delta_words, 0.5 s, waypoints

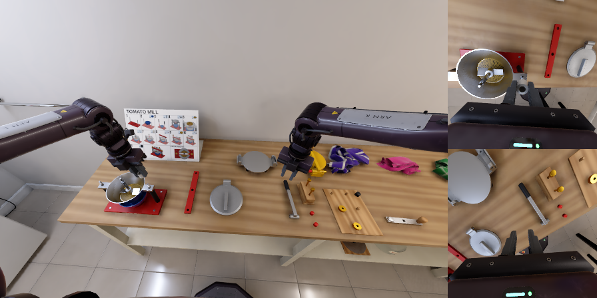R 259 534 383, 0 100 0, 83 0 -56, 24. L -333 520 380, 14 99 -1, 99 -14 -7, 23. Base. Head 4 45. Camera 735, 0 71 71, 100 0 0

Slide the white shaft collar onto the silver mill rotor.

R left 1 L left 94 up 2 near 5 ccw 1 close 23 B500500500
